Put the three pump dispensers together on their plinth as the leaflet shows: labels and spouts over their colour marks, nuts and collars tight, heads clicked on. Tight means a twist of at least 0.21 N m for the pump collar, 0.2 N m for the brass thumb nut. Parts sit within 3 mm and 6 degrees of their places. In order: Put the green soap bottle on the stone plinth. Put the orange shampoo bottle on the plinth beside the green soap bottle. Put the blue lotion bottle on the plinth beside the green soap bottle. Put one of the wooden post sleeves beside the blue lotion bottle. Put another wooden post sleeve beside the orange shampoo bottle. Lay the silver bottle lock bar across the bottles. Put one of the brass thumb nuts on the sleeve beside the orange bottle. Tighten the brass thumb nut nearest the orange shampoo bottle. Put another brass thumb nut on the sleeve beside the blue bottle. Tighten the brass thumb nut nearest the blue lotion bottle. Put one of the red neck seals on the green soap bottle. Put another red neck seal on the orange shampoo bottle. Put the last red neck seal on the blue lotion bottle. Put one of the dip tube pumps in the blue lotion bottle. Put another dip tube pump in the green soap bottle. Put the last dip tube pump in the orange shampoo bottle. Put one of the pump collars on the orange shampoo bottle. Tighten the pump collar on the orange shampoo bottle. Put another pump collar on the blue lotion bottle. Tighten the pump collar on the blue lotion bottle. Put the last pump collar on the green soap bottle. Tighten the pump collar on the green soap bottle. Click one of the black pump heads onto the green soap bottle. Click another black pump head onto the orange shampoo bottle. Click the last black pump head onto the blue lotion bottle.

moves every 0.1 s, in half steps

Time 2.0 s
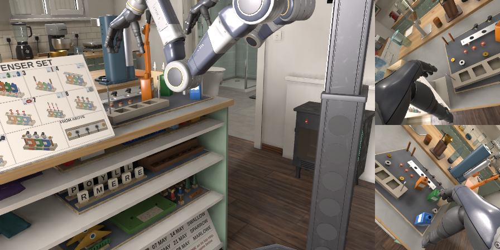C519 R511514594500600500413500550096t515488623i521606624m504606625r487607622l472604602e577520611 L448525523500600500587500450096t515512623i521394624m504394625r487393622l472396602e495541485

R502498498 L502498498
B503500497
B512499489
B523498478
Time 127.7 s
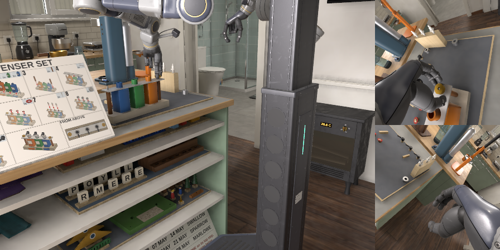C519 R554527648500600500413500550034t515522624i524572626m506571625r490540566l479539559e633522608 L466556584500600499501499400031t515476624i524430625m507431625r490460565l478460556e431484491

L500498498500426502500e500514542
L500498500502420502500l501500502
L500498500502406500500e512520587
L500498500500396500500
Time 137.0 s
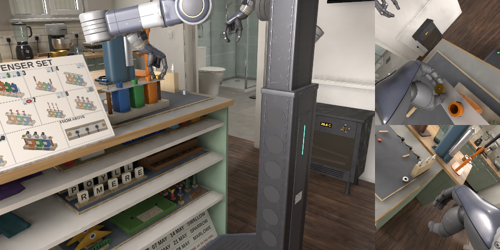C519 R554527648500600500413500550034t515522624i524572626m506571625r490540566l479539559e633522608 L466557585500600500409500458018t514470624i524436625m506438625r490457556l478459551e432505501

L502498498500550500500t502486496i499506498m500505498
Lt502485496
hold
hold
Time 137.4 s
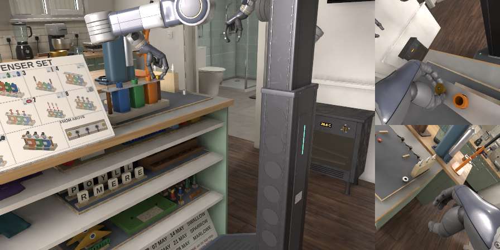C519 R554527648500600500413500550034t515522624i524572626m506571625r490540566l479539559e633522608 L466557585501600500402501479018t515470624i524437625m506438625r490457556l478459551e433506506

Lt501491498i499504499m500503499
L502500496500492502500t500498500i500501500m500501500
L502498496500458502500t500501500i500499500m500499500e492496463
L502498496498420502500t500502500i500497500m500497500
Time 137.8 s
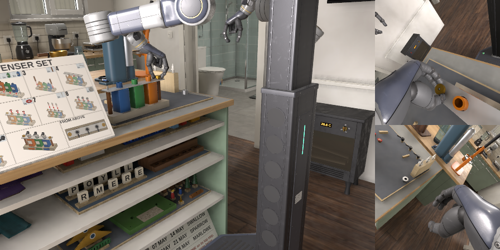C519 R554527648500600500413500550034t515522624i524572626m506571625r490540566l479539559e633522608 L466557585500600500406500466020t514472625i524437625m506438625r490457556l478459551e432505503

L499498494500404502500t501503500i500495500m500496500e488478421
L500498496502404502500i500496500m500496500
L500496498502414500500i500499500e494436454
L500496500502428500500
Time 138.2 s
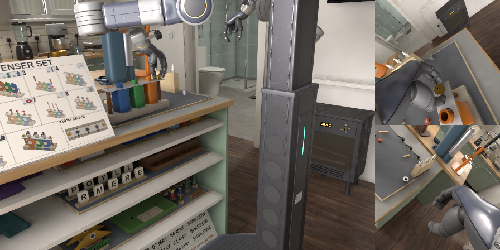C519 R554527647500600500413500550034t515522624i524572626m506571625r490540566l479539559e633522608 L466557585500600500448500414027t515475625i524432625m507433625r490457556l478459551e430497490

L500498498500434502500t500501500i500500501m500498500r500500503l501502502
L502500498500436500500i500498501m500498500r500503506l500502505e500466500
L504498496500436500500t500501500m500498500r500502504l500501504e498528504
L502498496500436500500r500502506l500501503e501568510
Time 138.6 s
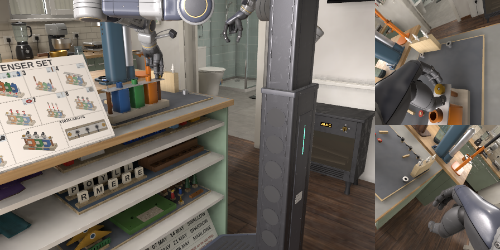C519 R554527648500600500413500550034t515522624i524572626m506571625r490540566l479539559e633522608 L467557584500600499494499400030t515475625i524431626m507431625r490459561l478461555e430492489

L500498498502426502500r500501505e504584526
L500498500502412502500l500500502
L500500500500404500500l501500502
L502502500500400500500t501498500i500502500m500501500r500500501l501500504e518520603
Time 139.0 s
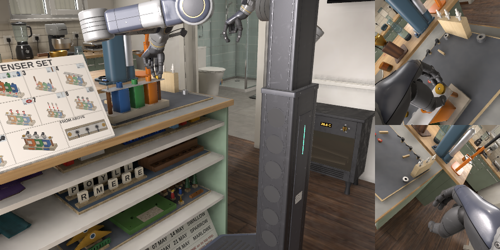C519 R554527648500600500413500550034t515522624i524572626m506571625r490540566l479539559e633522608 L466557585501600500553500415030t514476625i524431626m507430625r490460565l478461557e432505499

L502502498498400502500t501494500i500506500m500509500
L500502498498400502500m500510500l500500502e537518609
L502502496498426502500t500495500i500506500m500505500e530498582
L501500494498466502500t500498499i500502499e514484541
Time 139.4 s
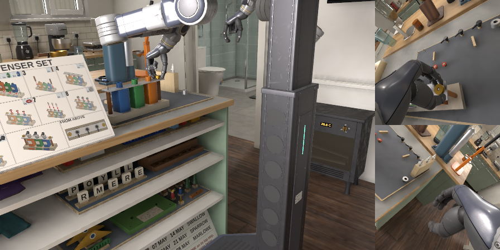C519 R554527648500600500413500550034t515522624i524572626m506571625r490540566l479539559e633522608 L466557585500600501593500463021t515472625i524436626m507436626r490460566l479461560e438508519

L501500494498490500500t501487496i499506498m499507497r500500498l500499498
Lt502477492i498510496m499513494r500500497l501500497
Lt502479493m499512495l501500497
Lt502478492i498511496m499513494r500500497l501500497
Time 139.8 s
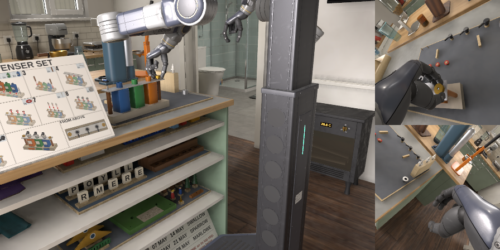C519 R554527648500600500413500550034t515522624i524572626m506571625r490540566l479539559e633522608 L467557585500600501596500472017t516469624i523438625m506436626r490460564l479461557e438506521

L499498494498520500500t502475490i498513495m499514493r500500497
L499498494498548500500t502473489i498514495m499516493l500500498e480480458
L499498494500564500500r500500497l500500498
L499498494500570500500m500515493l500499498
